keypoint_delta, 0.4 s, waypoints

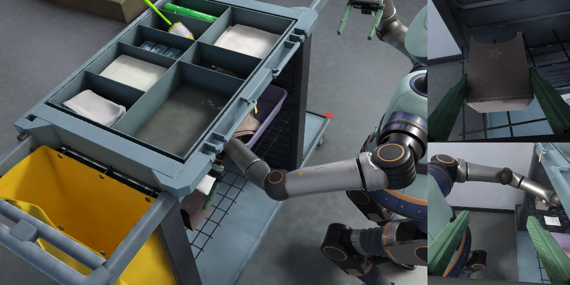R 344 788 1102, -45 37 -81, -86 5 50, 80. L -186 1158 787, -47 62 -62, -80 0 61, 79. Camera 1904, -8 74 66, 99 11 0

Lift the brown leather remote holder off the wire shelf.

R500500500 L503509512535498454534498501
